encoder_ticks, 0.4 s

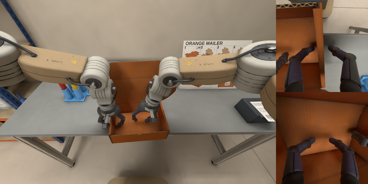R joints 98 5 -110 84 -55 10 79, 403 -19 805, -1 27 -96, -6 96 27, 39, tips 0 -27 145, 0 28 147. L joints 104 9 -113 97 -68 8 92, 378 120 808, 0 1 -100, -7 100 1, 37, tips 0 25 145, 0 -29 146. Torso joints 426. Base. Head 0 45. Camera 109 0 1298, 71 0 -71, 0 -100 0
3168,2101,797,3009,1417,2167,2946,39,0,-27,145,0,28,147,3228,2148,763,3152,1274,2141,3091,37,0,25,145,0,-29,146,426,0,0,2048,2047,2559

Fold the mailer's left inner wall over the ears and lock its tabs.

3153,2108,793,3009,1433,2159,2938,46,0,-36,148,0,28,147,3270,2185,805,3190,1259,2176,3097,34,0,27,146,0,-25,146,426,0,0,2048,2048,2559
